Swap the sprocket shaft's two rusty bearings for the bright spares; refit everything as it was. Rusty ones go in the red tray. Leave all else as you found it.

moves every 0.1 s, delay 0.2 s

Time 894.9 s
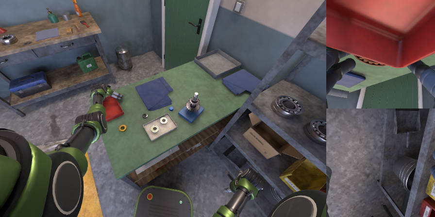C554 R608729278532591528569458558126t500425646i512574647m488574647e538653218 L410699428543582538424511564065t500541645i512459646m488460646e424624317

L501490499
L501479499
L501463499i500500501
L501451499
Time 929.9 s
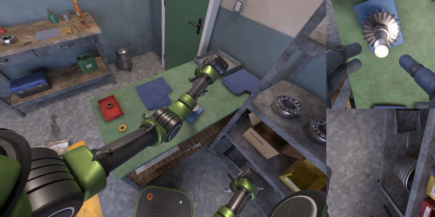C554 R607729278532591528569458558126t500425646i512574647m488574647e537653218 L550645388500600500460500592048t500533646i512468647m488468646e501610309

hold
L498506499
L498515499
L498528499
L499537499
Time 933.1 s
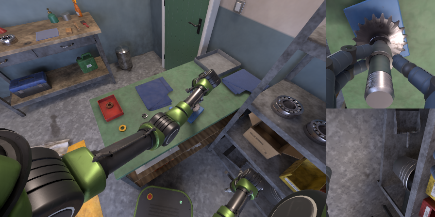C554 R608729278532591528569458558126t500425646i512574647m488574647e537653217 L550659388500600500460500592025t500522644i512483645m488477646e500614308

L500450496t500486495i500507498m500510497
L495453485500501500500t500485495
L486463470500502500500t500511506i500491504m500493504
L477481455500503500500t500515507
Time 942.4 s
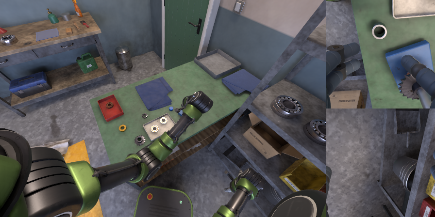C554 R607729278532591528569458558126t500425646i512574647m488574647e537653218 L535657355504600501464500593052t500535645i512466647m488466646e483642284

L515460537504494482500
L517470541505493479500
L518477543505493478500
L518481543505493478500
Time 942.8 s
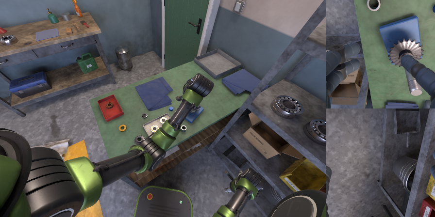C554 R607729278532591528569458558126t500425646i512574647m488574647e537653218 L540645366521598505460504591052t500535646i512466647m488466646e486636293

L518484543505493478500
L518487542505493479500
L516491539505493480500
L512500528504495485500
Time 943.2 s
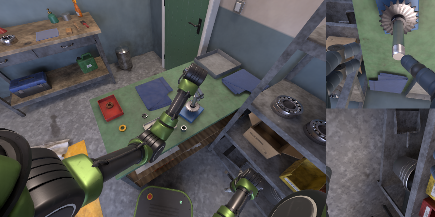C554 R607729278532591528569458558126t500425646i512574647m488574647e537653218 L548639382545588514453510588052t500535646i512466647m488466646e485632299

L507509517502497490500
L503510507
hold
hold
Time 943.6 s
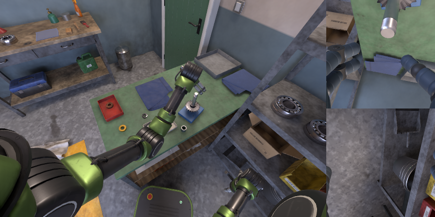C554 R607729278532591528569458558126t500425646i512574647m488574647e537653218 L551641388554582517452514586052t500535646i512466647m488466646e484632301

hold
hold
L499507499
L499517500
L499530499
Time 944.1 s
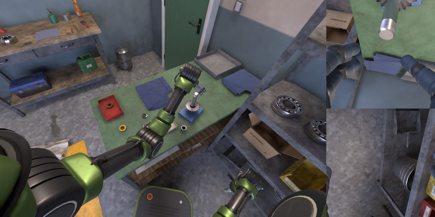C554 R607729278532591528569458558126t500425646i512574647m488574647e537653218 L551641388554582517452514586052t500535646i512466647m488466646e483632301

L499540499
L499547499
L499550499
L499551499
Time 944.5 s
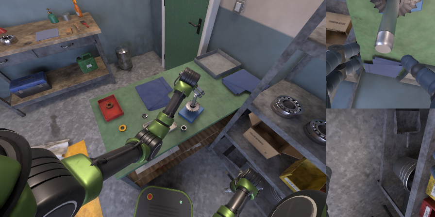C554 R607729278532591528569458558126t500425646i512574647m488574647e537653218 L551651388554582517452514586052t500535646i512466647m488466646e481635298

L498550499
L498544499
L499537499
L499528499
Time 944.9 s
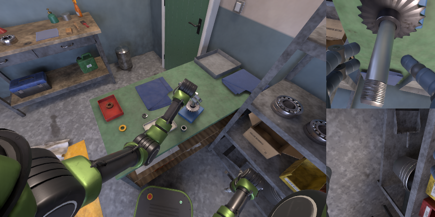C554 R607729278532591528569458558126t500425646i512574647m488574647e537653218 L551670389554582517452514586052t500535646i512466647m488466646e479638295

L499520499
L499511499
hold
hold
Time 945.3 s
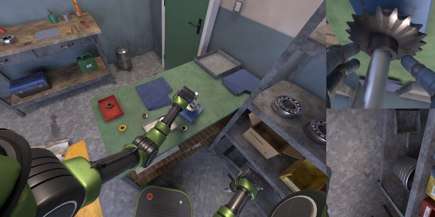C554 R607729278532591528569458558126t500425646i512574647m488574647e537653218 L551678389554582518452514586052t500535645i512466647m488466646e478639294

Lt500501500
L499502498500500500500
hold
hold
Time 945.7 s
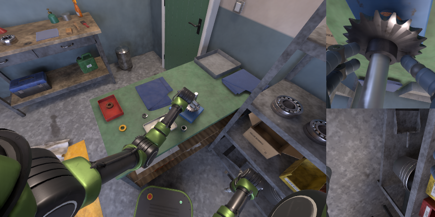C554 R607729278532591528569458558126t500425646i512574647m488574647e537653218 L551678389554582518452513587052t500535645i512466647m488466646e478639294

L499501499
Lt500492500i500509499m500508500
Lt500488500i500513499m500512500
Lt500488500i500512500m500512500
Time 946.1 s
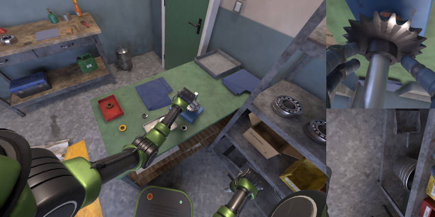C554 R607729278532591528569458558126t500425646i512574647m488574647e537653218 L551678389554582519452513587049t500534645i512468647m488467646e478639294

Lt500496499i500503499m500502499
Lt500485494i500513495m500510496
Lt500471486i500525490m500520492
Lt500466482i500530488m500524490
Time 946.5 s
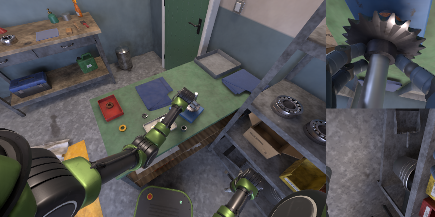C554 R607729278532591528569458558126t500425646i512574647m488574647e537653218 L550678389554582518451513586030t500524644i512474646m488481644e478639294

Lm500519493
L500494497t500466483i500533487m500522492
L500485497m500522491
L500473497
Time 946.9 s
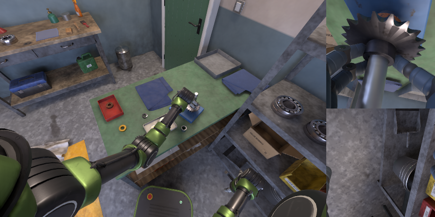C554 R607729278532591528569458558126t500425646i512574647m488574647e537653217 L550678389555582518452513586027t500523643i512474646m488482644e478639294

L500459498
L500449498
L500445498
L500445498
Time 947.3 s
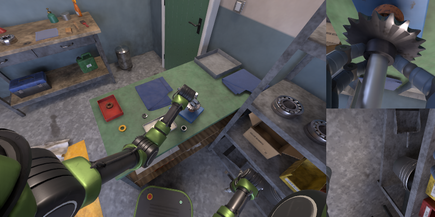C554 R607729277532591528569458558126t500425646i512574647m488574647e537653217 L550670388554582517451514586027t500523643i512474646m488482645e479638294

L499443498
L499443498
L499443498
L489452499
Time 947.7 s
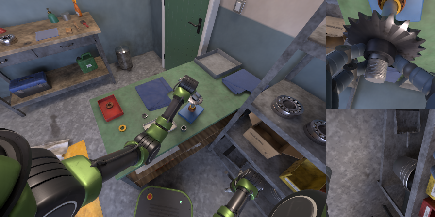C554 R607729277532591528569458558126t500425646i512574647m488574647e537653217 L550653388554582518451513586027t500522643i512474647m488482645e481635297

L472463502500498500500t500468484i500534485m500523489
L454481505500497500500
L442499507500496500500
L436513508500496500500
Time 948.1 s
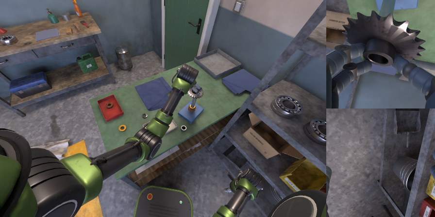C554 R607729278532591528569458558126t500425646i512574647m488574647e537653218 L544641389554582519450513586027t500522643i512474647m488482645e480634300

L434520508500496500500
L433521508
L433522507500497500500
L434522507500496500500
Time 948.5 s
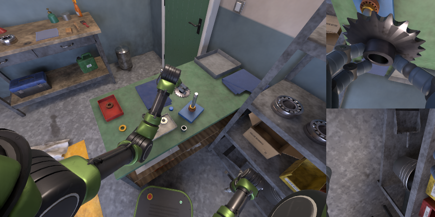C554 R607729278532591528569458558126t500425646i512574647m488574647e537653217 L523646392553582521447513584027t500522643i512474647m488482645e470640297

L434522507500496500500
L434522507500496500500
L434522508500496500500t500469485i500535484
L434522508501496500500
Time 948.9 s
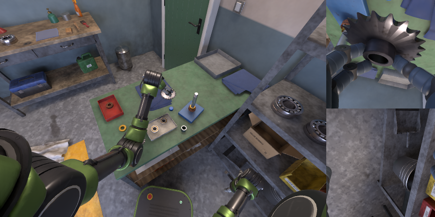C554 R607729278532591528569458558126t500425646i512574647m488574647e537653217 L499655396552582523443514581027t500522643i512474647m488482645e460644294

L434522507501496500500
L434522507500496500500
L434522507500496500500
L435523507500496501500
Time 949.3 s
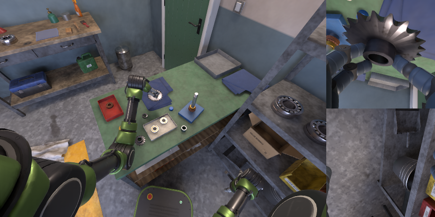C554 R608729278532591528569458558126t500425646i512574647m488574647e538653217 L480662398552582526440513579027t500522643i512474647m488482645e452647290

L436524507500496501500
L438528507500496501500
L442534507501496500500t500469486m500524488
L452543505
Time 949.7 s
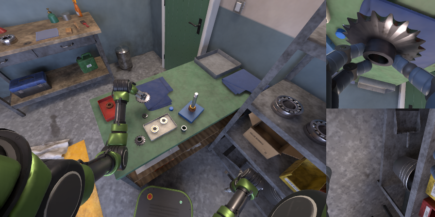C554 R608729278532591528569458558126t500425646i512574647m488574647e538653217 L457672402550582528436513576027t500522643i512474647m488482645e445647290

L466551503
L481552501500498500500
L491546499
L497534498
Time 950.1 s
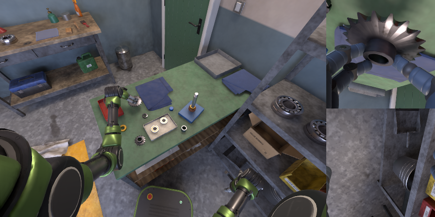C554 R608728278532591528569458558126t500425646i512574647m488574647e538653217 L446689403550582529435514574027t500522643i512474647m488482645e442648288

L500522498
L501512498
L501505499
hold
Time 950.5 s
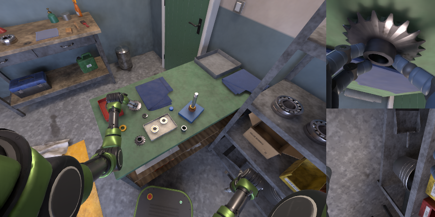C554 R608729278532591528569458558126t500425646i512574647m488574647e538653217 L446697403550582529434513574027t500523643i512474647m488482645e441648288

hold
hold
L500501499t500475490i500526490m500518492
L500500498t500491498i500509498m500506498
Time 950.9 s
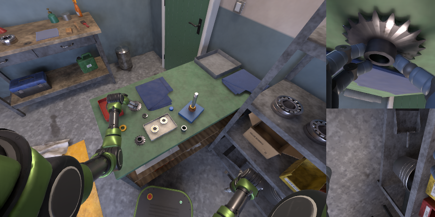C554 R608729278532591528569458558126t500425646i512574647m488574647e538653218 L446697403550582529434514574027t500523644i512475646m488483645e441648288

L501499498t500501500i500499500m500499500
Lt500502499i500498500m500497500
L501498499t500502499i500497500m500496500
L500496499t500503500i500496500m500495501
